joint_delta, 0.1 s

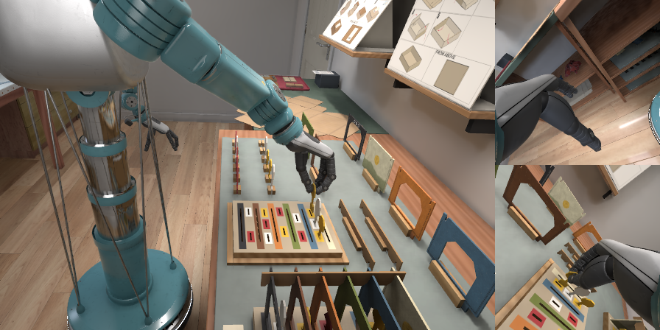R joints 45 49 -82 79 11 -42 74, 500 -371 939, 7 -17 -98, 99 -11 8, 0, tips 16 40 125, 21 55 125, 4 55 125. L joints 15 36 -116 60 -49 -49 153, 144 310 718, -1 0 -100, -100 0 1, 96, tips 15 12 123, 21 -106 124, 4 -106 125. Torso joints 536. Base. Camera 211 -911 1317, 21 85 -49, 98 -21 5

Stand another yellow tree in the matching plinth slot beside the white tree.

R495494501488495506503500t501503499i500498499m500499500 B500500500
